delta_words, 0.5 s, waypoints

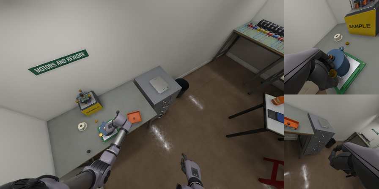R 261 773 -77, 0 100 0, 31 0 95, 0, tips 32 78 94, 26 110 121, 5 41 64, -11 37 59, -27 36 54. L -263 915 189, 1 100 1, 96 -1 29, 31, tips 15 -24 124, 23 -70 125, 5 -70 126, -11 -40 66, -27 -38 59. Base. Camera 1019, 0 87 50, 100 0 0

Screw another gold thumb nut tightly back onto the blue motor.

R right 0i500500500m500500500r500500500l500500500 L left 1 up 1 near 1 tipnear 1 ccw 37 close 1t500500500i500500500m500500500r500500500l500500500
